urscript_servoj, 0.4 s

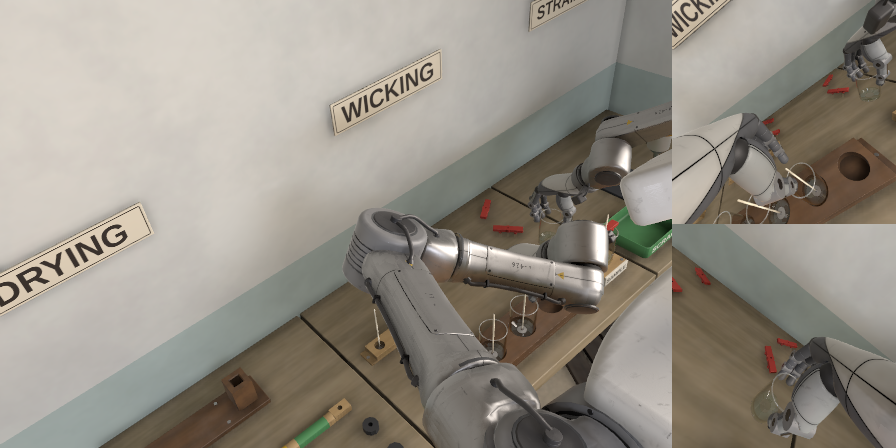R joints 57 86 -88 91 -111 20 -143, 579 -487 70, 0 0 -100, 100 1 0, 48, tips 13 16 134, 25 80 136, 6 81 136, -11 77 131. L joints 92 1 -100 109 47 -91 135, 444 -222 137, 3 -2 -100, -100 0 -3, 12, tips 15 -30 134, 17 -71 135, 7 -47 79, -11 -43 70. Torso joints 776. Base. Camera -53 475 1040, 66 -40 -64, -61 -78 -14
servoj([0.9878, 1.5034, -1.5445, 1.5893, -1.9429, 0.3565, -2.4945]) # right
rq_move(136) # right
set_thumb([0.013, 0.016, 0.134]) # right
set_index([0.025, 0.080, 0.136]) # right
set_middle([0.006, 0.081, 0.136]) # right
set_ring([-0.011, 0.077, 0.131]) # right
servoj([1.6016, 0.0164, -1.7423, 1.9006, 0.8238, -1.5954, 2.3591]) # left
rq_move(224) # left
set_thumb([0.015, -0.030, 0.134]) # left
set_index([0.017, -0.071, 0.135]) # left
set_middle([0.007, -0.047, 0.079]) # left
set_ring([-0.011, -0.043, 0.070]) # left
set_torso([0.776])
set_base([0.000, 0.000, 0.0000])

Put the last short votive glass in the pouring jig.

servoj([0.9873, 1.5014, -1.5444, 1.5880, -1.9457, 0.3572, -2.4917]) # right
rq_move(177) # right
set_thumb([0.014, 0.032, 0.132]) # right
set_index([0.024, 0.072, 0.134]) # right
set_middle([0.006, 0.074, 0.134]) # right
set_ring([-0.011, 0.074, 0.131]) # right
servoj([1.6624, 0.1265, -1.6617, 1.9437, 0.8957, -1.5817, 2.2698]) # left
rq_move(220) # left
set_thumb([0.015, -0.029, 0.134]) # left
set_index([0.017, -0.072, 0.135]) # left
set_middle([0.007, -0.047, 0.080]) # left
set_ring([-0.011, -0.043, 0.071]) # left
set_base([0.000, 0.000, 0.0002])
